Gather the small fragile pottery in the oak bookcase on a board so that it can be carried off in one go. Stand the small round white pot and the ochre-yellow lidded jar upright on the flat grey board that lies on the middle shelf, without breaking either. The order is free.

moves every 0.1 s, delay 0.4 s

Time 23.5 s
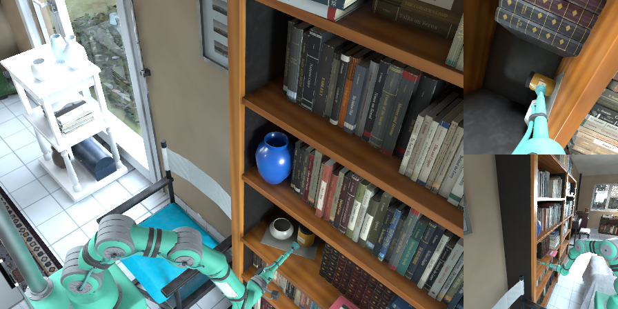C543 R554858499569494572542584467040e456776441

R472494472
R477495477
R483496482500500500500
R489497489
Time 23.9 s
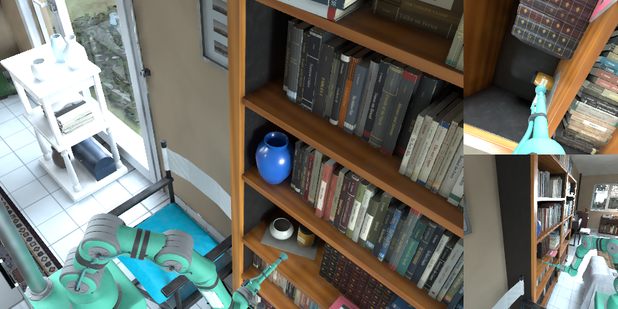C543 R541855485569497572540585465040e449768432

R494498496
hold
hold
hold
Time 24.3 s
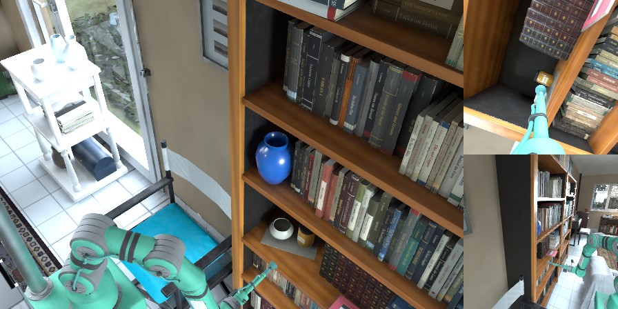C543 R531853474569498572539585464040e444763425

hold
hold
hold
hold
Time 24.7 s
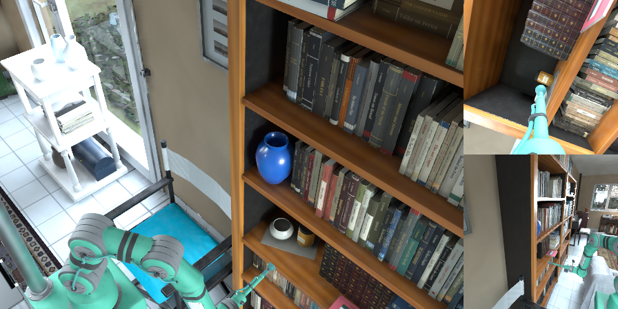C543 R530853473569498572540585464040e443763424

hold
hold
hold
hold
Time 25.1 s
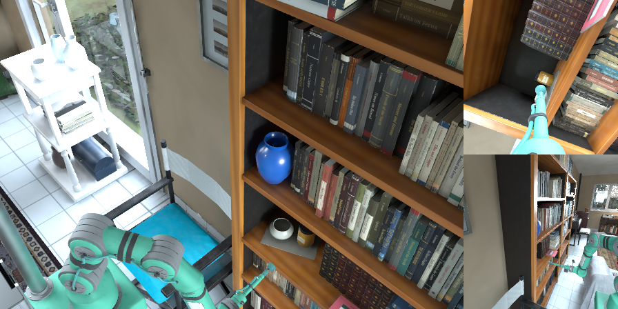C543 R530853473569498572540585465040e443763424

hold
hold
hold
hold
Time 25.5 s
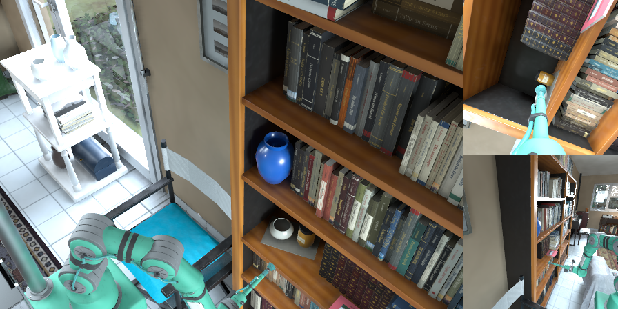C543 R530853473569498572540585465040e443763424

done
